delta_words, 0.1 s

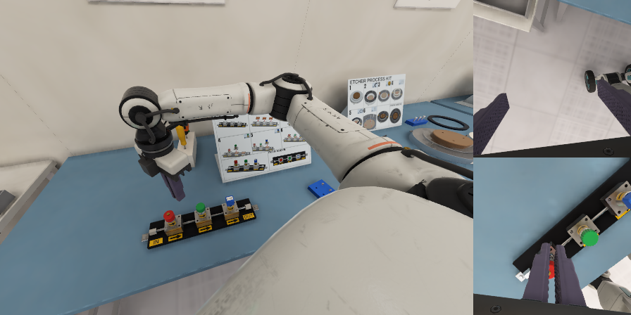R -168 378 270, 0 100 0, 83 0 -56, 8. L -547 160 -220, 0 100 0, 75 0 66, 128. Base. Head -41 41. Camera 1369, 0 66 75, 100 0 0

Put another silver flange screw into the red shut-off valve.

R left 1 down 2 near 2 tipaway 0 close 3 L right 0 B500500500 E500500
